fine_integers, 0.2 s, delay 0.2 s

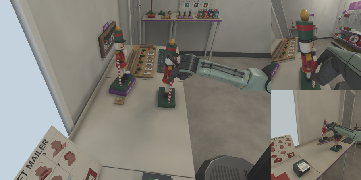R 553 -161 213, 44 -28 -85, -53 -85 0, 9, tips 20 36 148, 21 76 150, 8 53 79, -13 51 70. Base. Camera 574 656 739, 19 -77 -61, -98 -21 -3
55342,-16091,21299,27718,-7998,7869,918,1974,3607,14814,2106,7561,14974,807,5310,7851,-1325,5054,7032,0,0,0

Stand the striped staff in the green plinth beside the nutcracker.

54735,-15708,21486,27717,-7997,7869,1110,1972,3475,14811,2053,7704,14970,810,5262,8762,-1325,4853,7832,0,0,0
